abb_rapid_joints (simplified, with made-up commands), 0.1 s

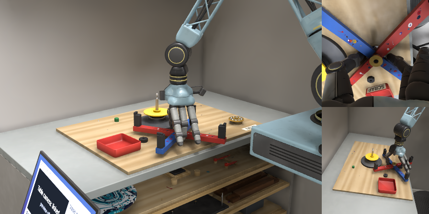R joints 3 32 25 123 -26 31 -118, 564 164 41, -1 0 -100, -94 35 1, 65, tips 0 -45 175, 30 119 162, 0 44 178, -30 119 162. Torso joints 533. Camera -523 1038 559, 77 -57 -29, -59 -81 0
MoveAbsJ [3.5,31.7,25.4,123.4,-26.2,30.5,-117.7], v10, fine, tool0;
g_MoveTo 65.4;
Set_thumb [0.0,-45.1,175.4];
Set_index [30.3,118.5,162.5];
Set_middle [0.0,43.6,177.9];
Set_ring [-30.3,118.8,162.0];
Set_torso [533.3];

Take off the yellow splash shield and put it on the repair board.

MoveAbsJ [5.8,28.7,27.7,122.8,-23.1,33.5,-118.4], v150, fine, tool0;
g_MoveTo 67.9;
Set_thumb [0.0,-46.5,176.2];
Set_index [30.3,124.5,157.5];
Set_middle [0.0,44.8,177.9];
Set_ring [-30.3,123.3,158.1];
